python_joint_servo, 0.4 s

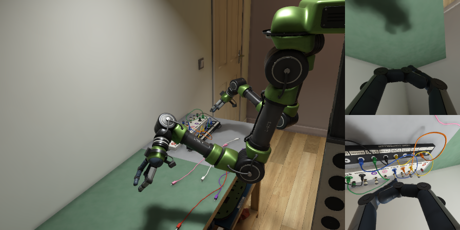R joints 28 4 110 0 -70 -112, 576 -386 977, 59 37 -72, -25 93 27, 0, tips 0 -17 145, 12 -22 97, -12 20 146. L joints 15 8 113 -66 -106 -73, 480 494 1039, 28 57 -77, -75 63 19, 0, tips 0 18 145, 12 21 97, -12 -20 147. Torso joints 684. Base. Camera -52 1080 1624, 50 -78 -39, -85 -52 -7
right.servo_j([0.483, 0.062, 1.923, 0.002, -1.224, -1.957])
right.gripper.move(0.000)
right.move_thumb(0.000, -0.017, 0.145)
right.move_index(0.012, -0.022, 0.097)
right.move_middle(-0.012, 0.020, 0.146)
left.servo_j([0.256, 0.131, 1.968, -1.160, -1.854, -1.268])
left.gripper.move(0.000)
left.move_thumb(0.000, 0.018, 0.145)
left.move_index(0.012, 0.021, 0.097)
left.move_middle(-0.012, -0.020, 0.147)
torso.move(0.684)
base.move(0.000, 0.000, 0.000)

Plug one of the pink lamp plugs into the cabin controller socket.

right.servo_j([0.353, -0.001, 1.984, 0.077, -1.412, -1.602])
right.move_thumb(0.000, -0.018, 0.146)
right.move_index(0.012, -0.021, 0.097)
right.move_middle(-0.012, 0.021, 0.145)
left.move_thumb(0.000, 0.018, 0.146)
left.move_index(0.012, 0.021, 0.098)
